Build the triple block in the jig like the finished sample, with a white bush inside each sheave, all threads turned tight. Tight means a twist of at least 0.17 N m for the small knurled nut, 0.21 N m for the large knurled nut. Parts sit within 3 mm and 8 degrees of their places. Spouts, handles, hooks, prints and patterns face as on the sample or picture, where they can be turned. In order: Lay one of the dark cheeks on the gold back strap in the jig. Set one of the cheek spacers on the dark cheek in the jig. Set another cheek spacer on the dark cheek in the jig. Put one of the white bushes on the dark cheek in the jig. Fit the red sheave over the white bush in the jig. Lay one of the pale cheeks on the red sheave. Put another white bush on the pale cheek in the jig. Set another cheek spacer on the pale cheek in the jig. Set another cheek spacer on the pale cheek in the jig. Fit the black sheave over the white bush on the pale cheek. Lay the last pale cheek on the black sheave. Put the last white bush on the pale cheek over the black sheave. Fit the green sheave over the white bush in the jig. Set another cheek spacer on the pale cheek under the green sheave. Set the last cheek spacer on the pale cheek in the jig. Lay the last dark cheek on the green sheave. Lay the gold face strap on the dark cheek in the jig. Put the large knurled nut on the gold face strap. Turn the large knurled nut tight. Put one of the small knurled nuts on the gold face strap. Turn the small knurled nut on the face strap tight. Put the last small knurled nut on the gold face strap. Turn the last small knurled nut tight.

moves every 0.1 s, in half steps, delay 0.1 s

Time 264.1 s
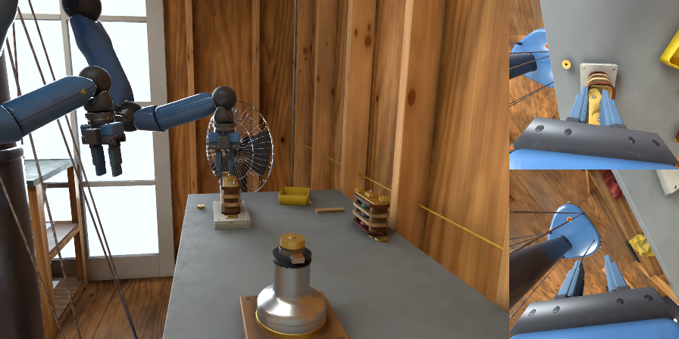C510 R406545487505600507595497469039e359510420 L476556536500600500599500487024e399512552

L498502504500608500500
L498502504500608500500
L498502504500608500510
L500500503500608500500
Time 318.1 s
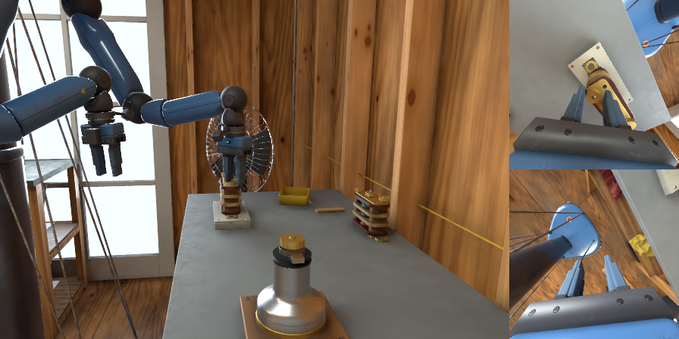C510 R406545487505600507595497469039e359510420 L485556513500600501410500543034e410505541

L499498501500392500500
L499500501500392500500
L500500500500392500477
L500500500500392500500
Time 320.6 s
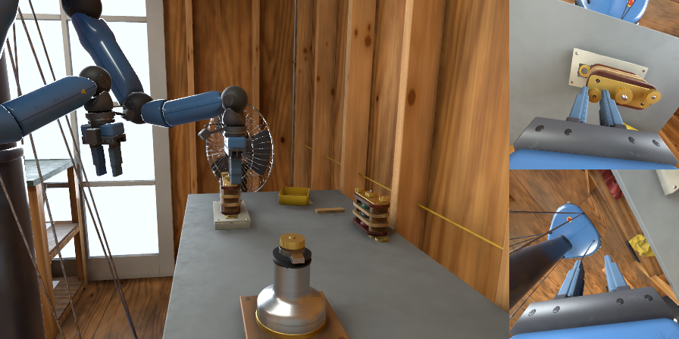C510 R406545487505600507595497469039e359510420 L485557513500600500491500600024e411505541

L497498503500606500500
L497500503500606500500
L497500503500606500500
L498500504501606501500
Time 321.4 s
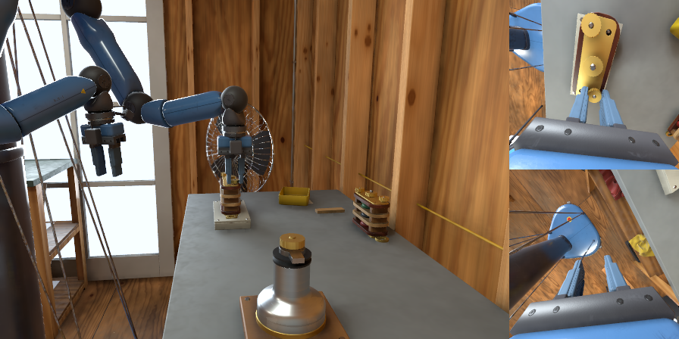C510 R406545487505600507595497469039e359510420 L485557512500600500600500503024e411505541

L498498504500606500500
L500498503500606500500
L499498501500608500500
L497500500500608500500
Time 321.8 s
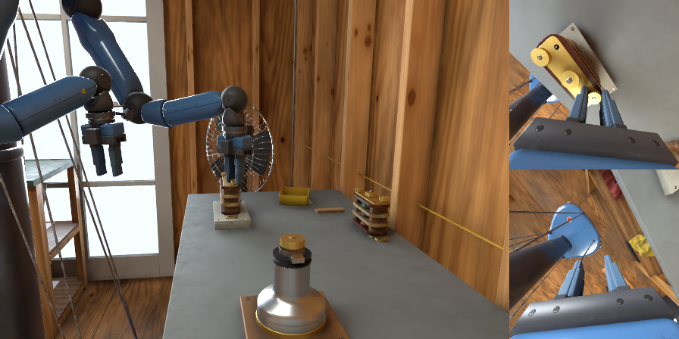C510 R406545487505600507595497469039e359510420 L485557513500600500571500430025e411505541

L497500500500606500500
L497500503500600500500
L497500503500564500500
hold
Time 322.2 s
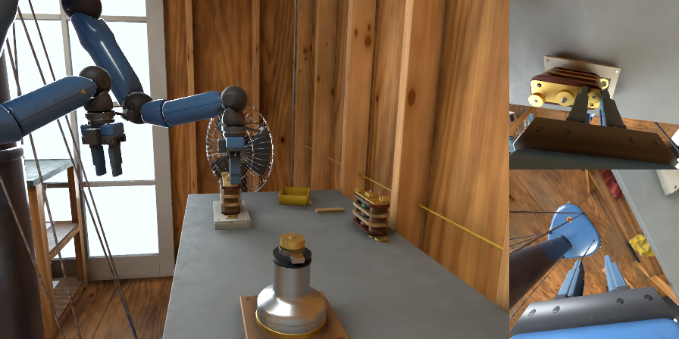C510 R406545487505600507595497469039e359510420 L485557513500600499502499400024e410505541

hold
hold
L500500503501518501500
L500500503501532501510
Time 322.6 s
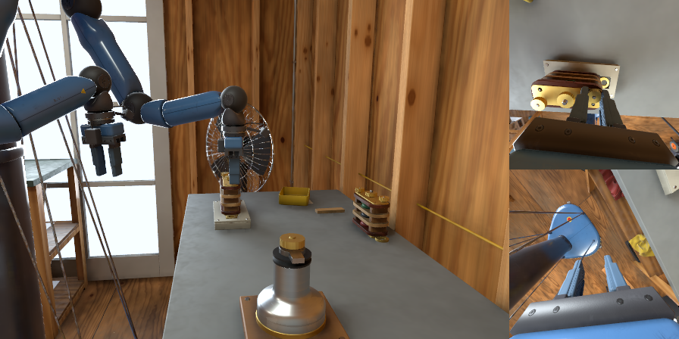C510 R406545487505600507595497469039e359510420 L485557513500600499499499400024e410505541

L500500503501524499500
hold
hold
hold
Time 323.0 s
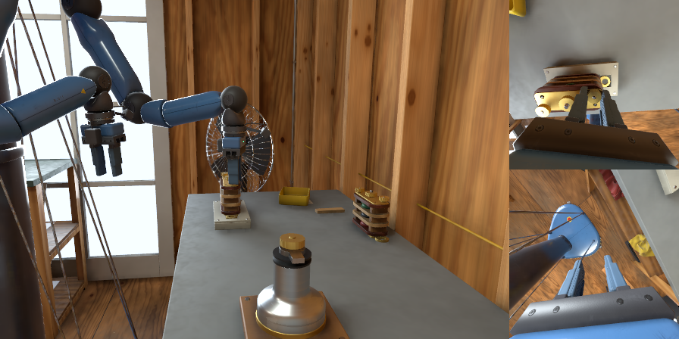C510 R406545487505600507595497469039e359510420 L485557513500600500486500401033e410505541

hold
hold
hold
hold
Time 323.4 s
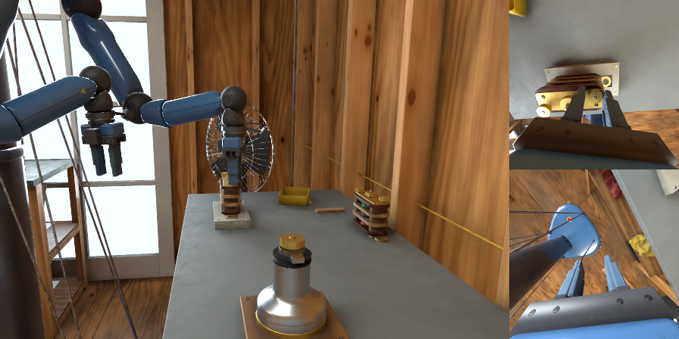C510 R406545487505600507595497469039e359510420 L485557513500600500485500401034e410505541

L499490499
L499478501500500500537
L494464505499496499500
L487450509496490496500
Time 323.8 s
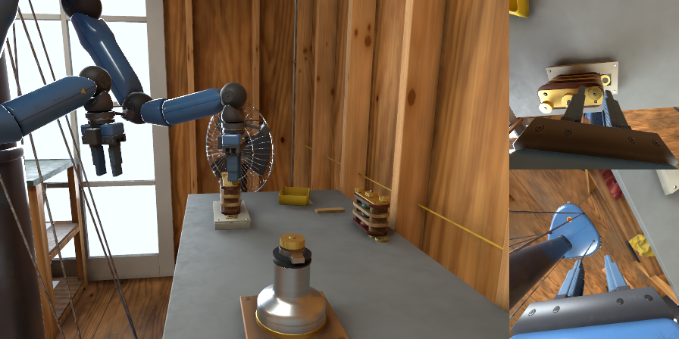C510 R406545487505600507595497469039e359510420 L485552513501600500487500401034e410505542

L465444521491476490500
L447446534488462484500
L435452541486456481500
L434458543486456481500
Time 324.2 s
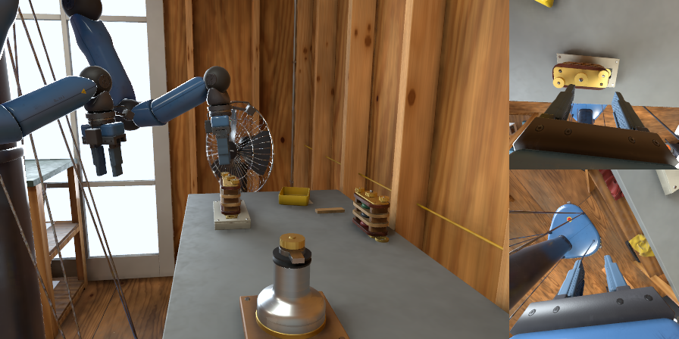C510 R406545487505600507595497469039e359510420 L476541518511599494507493400071e401510546

L441466536490464485500
L453476528494474490500
L468486518496486496500
L481492512499494499500
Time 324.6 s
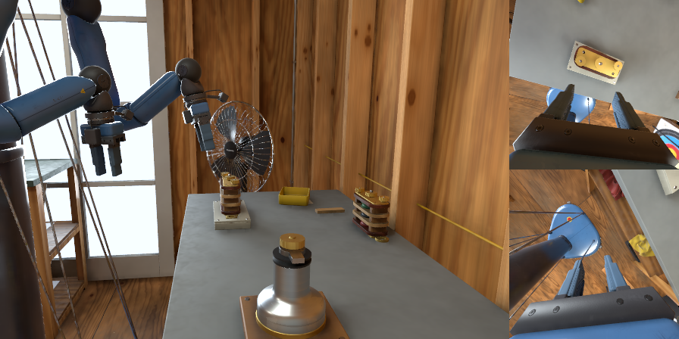C510 R406545487505600507595497469039e359510420 L463534526524597490530483406071e383516553

L491496505
hold
hold
hold
hold
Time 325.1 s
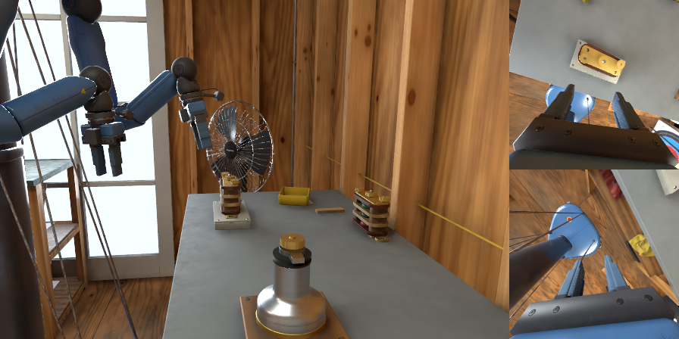C510 R406545487505600507595497469039e359510420 L462534527524597491531484406071e382517553

hold
hold
L501502501
hold
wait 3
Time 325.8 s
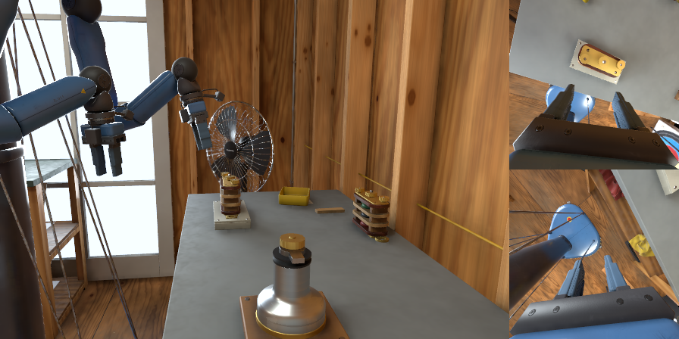C510 R406545487505600507595497469039e359510420 L463534527524597491531483406071e382517553

hold
hold
hold
hold
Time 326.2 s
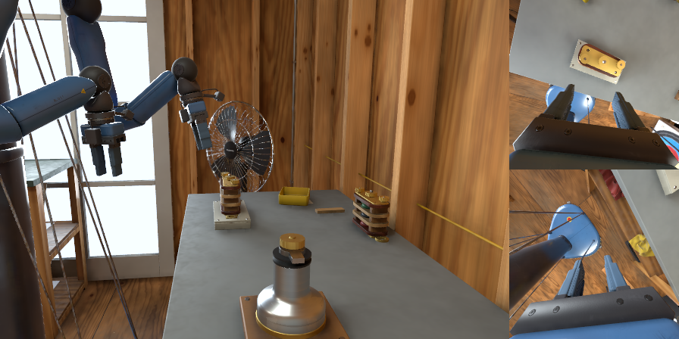C510 R406545487505600507595497469039e359510420 L462534527524597491531483406071e382517553

hold
hold
hold
hold
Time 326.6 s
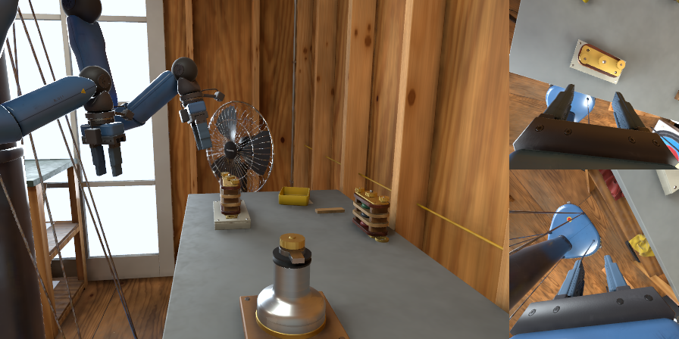C510 R406545487505600507595497469039e359510420 L462534527524597491531483406071e382517553

done
